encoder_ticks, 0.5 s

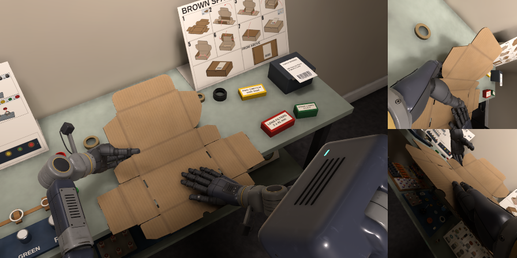R joints 63 52 -121 115 -8 -41 62, 443 -51 745, 34 19 -92, 80 46 39, 34, tips 56 104 74, 27 147 92, 4 159 95, -19 149 91, -40 125 82. L joints 29 59 -44 53 90 -75 52, 633 95 892, -22 -96 -18, -76 5 64, 89, tips 15 5 125, 21 -101 125, 4 -98 125, -12 -99 122, -28 -99 105. Torso joints 468. Base. Camera -47 258 1758, 57 -31 -76, -50 -87 -2
2760,2641,672,3351,1960,1579,2754,34,56,104,74,27,147,92,4,159,95,-19,149,91,-40,125,82,2377,2719,1549,2654,3068,1193,2635,89,15,5,125,21,-101,125,4,-98,125,-12,-99,122,-28,-99,105,468,0,0,2048

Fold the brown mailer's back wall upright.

2734,2656,681,3339,2006,1566,2748,17,56,104,74,27,141,99,6,148,108,-16,140,102,-39,122,86,2433,2671,1546,2772,3059,1179,2390,87,15,5,125,21,-97,126,4,-98,125,-12,-99,122,-28,-99,105,468,0,0,2048
